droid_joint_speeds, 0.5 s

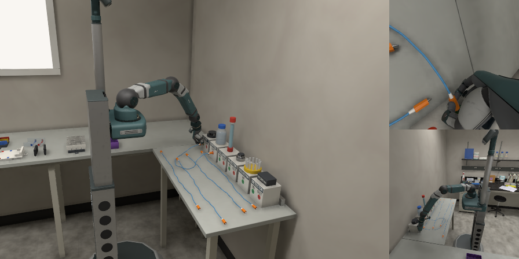R joints -30 78 65 15 -81, 640 304 43, 49 -40 -77, -11 85 -51, 1, tips 22 37 104, 19 60 109, 6 45 63. Torso joints 859. Camera -188 -1581 897, 35 87 -34, 93 -36 4

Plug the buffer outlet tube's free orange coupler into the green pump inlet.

[0.00, 0.00, 0.00, 0.00, 0.00, 0.83, -0.009, -0.022, 0.003, -0.003, 0.017, -0.003, 0.000, -0.002, 0.015, 0.000]
